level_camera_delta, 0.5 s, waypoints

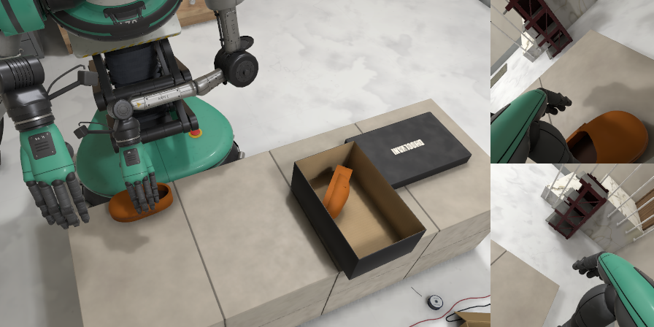R -307 616 423, 0 100 0, 39 0 -92, 96, tips 15 -12 123, 21 106 124, 4 106 125, -13 107 122, -28 104 102. L -284 895 617, 1 100 0, -31 0 95, 96, tips 15 12 123, 21 -106 124, 4 -106 125, -13 -107 122, -28 -104 102. Camera 985, 0 78 62, 100 0 0

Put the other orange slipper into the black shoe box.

R500500500500500500500t500500500i500500500r500500500 L487506501500502500500t500500500i500500500m500500500l500501501
